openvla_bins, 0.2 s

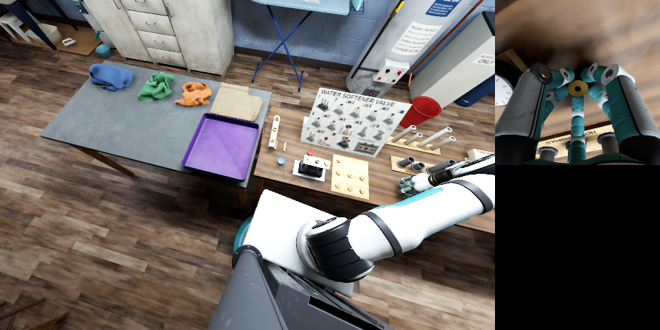R 813 130 877, 0 40 92, 5 -91 40, 26, tips 0 -21 147, 20 -6 147, 13 17 147, -12 17 147, -19 -6 147. Base. Camera 1674, 0 -40 -92

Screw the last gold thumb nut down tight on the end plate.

127 123 118 130 126 121 15 128 133 125 120 131 123 122 121 124 133 121 124 135 130 124 128 128 128
